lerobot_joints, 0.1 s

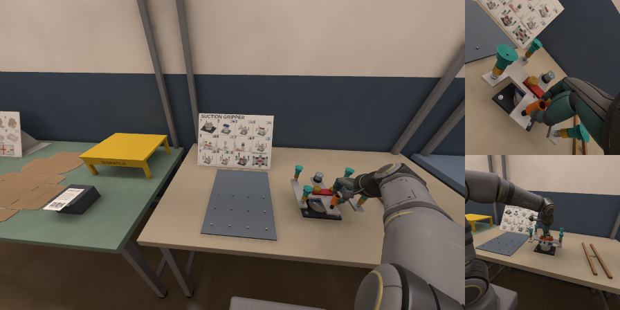R joints 42 -7 7 110 29 49 -49, 424 -158 131, 0 0 -100, 100 2 0, 8, tips 13 26 104, 13 55 105, 6 38 52. Torso joints 401. Base. Camera 27 168 563, 82 9 -57, 11 -99 0
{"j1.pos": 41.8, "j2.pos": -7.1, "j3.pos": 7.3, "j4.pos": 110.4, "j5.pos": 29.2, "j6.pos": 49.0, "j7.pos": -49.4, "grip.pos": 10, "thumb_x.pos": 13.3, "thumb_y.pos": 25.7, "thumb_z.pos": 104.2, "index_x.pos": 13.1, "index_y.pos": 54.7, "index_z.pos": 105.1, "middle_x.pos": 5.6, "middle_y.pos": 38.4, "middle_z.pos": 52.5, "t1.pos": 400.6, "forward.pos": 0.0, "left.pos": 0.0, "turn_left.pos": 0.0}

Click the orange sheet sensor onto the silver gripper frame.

{"j1.pos": 41.8, "j2.pos": -7.1, "j3.pos": 7.3, "j4.pos": 110.8, "j5.pos": 29.3, "j6.pos": 48.7, "j7.pos": -49.6, "grip.pos": 0, "thumb_x.pos": 13.7, "thumb_y.pos": 38.4, "thumb_z.pos": 100.0, "index_x.pos": 15.0, "index_y.pos": 42.9, "index_z.pos": 100.8, "middle_x.pos": 5.6, "middle_y.pos": 38.4, "middle_z.pos": 52.4, "t1.pos": 400.6, "forward.pos": 0.0, "left.pos": -0.1, "turn_left.pos": 0.0}
